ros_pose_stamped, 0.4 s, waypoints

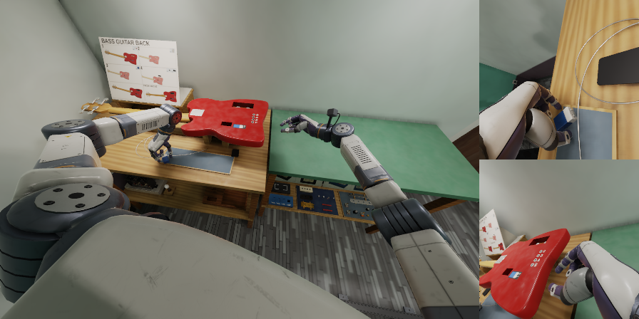R 680 93 968, -34 85 -41, 93 37 0, 10, tips 15 29 125, 16 65 125, 6 44 74, -10 40 66, -21 39 59. L 383 568 828, -14 -20 -97, 82 -58 0, 26, tips 15 -18 125, 15 -75 126, 6 -43 74, -10 -40 66, -21 -39 60. Base. Head 26 53. Camera 117 33 1441, 54 26 -80, 44 -90 0
right_pose: {position: {x: 0.6797, y: 0.0927, z: 0.9684}, orientation: {x: -0.472, y: -0.693, z: -0.305, w: 0.452}}
right_gripper: {position: 0.0100}
right_thumb: {thumb_x: 0.0149, thumb_y: 0.0292, thumb_z: 0.1246}
right_index: {index_x: 0.0156, index_y: 0.0646, index_z: 0.1253}
right_middle: {middle_x: 0.0062, middle_y: 0.0439, middle_z: 0.0742}
right_ring: {ring_x: -0.0098, ring_y: 0.0401, ring_z: 0.0658}
right_little: {little_x: -0.0214, little_y: 0.0390, little_z: 0.0593}
left_pose: {position: {x: 0.3827, y: 0.5678, z: 0.8278}, orientation: {x: 0.881, y: 0.457, z: -0.108, w: 0.059}}
left_gripper: {position: 0.0258}
left_thumb: {thumb_x: 0.0151, thumb_y: -0.0183, thumb_z: 0.1247}
left_index: {index_x: 0.0150, index_y: -0.0749, index_z: 0.1255}
left_middle: {middle_x: 0.0059, middle_y: -0.0433, middle_z: 0.0737}
left_ring: {ring_x: -0.0098, ring_y: -0.0401, ring_z: 0.0662}
left_little: {little_x: -0.0214, little_y: -0.0391, little_z: 0.0598}
base: {forward: 0.0000, left: 0.0000, turn_left: 0.000}
head: {pan: 0.453, tilt: 0.925}

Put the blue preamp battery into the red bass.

right_pose: {position: {x: 0.6792, y: 0.0931, z: 0.9683}, orientation: {x: -0.476, y: -0.690, z: -0.309, w: 0.449}}
right_gripper: {position: 0.0094}
right_thumb: {thumb_x: 0.0148, thumb_y: 0.0293, thumb_z: 0.1247}
right_index: {index_x: 0.0146, index_y: 0.0644, index_z: 0.1260}
right_middle: {middle_x: 0.0061, middle_y: 0.0438, middle_z: 0.0741}
right_ring: {ring_x: -0.0098, ring_y: 0.0401, ring_z: 0.0659}
right_little: {little_x: -0.0213, little_y: 0.0390, little_z: 0.0594}
left_pose: {position: {x: 0.3825, y: 0.5677, z: 0.8281}, orientation: {x: 0.881, y: 0.457, z: -0.107, w: 0.059}}
left_gripper: {position: 0.0071}
left_thumb: {thumb_x: 0.0151, thumb_y: -0.0320, thumb_z: 0.1247}
left_index: {index_x: 0.0155, index_y: -0.0619, index_z: 0.1256}
left_middle: {middle_x: 0.0058, middle_y: -0.0435, middle_z: 0.0729}
left_ring: {ring_x: -0.0102, ring_y: -0.0406, ring_z: 0.0655}
left_little: {little_x: -0.0212, little_y: -0.0393, little_z: 0.0599}
base: {forward: 0.0000, left: -0.0001, turn_left: 0.000}
head: {pan: 0.451, tilt: 0.925}
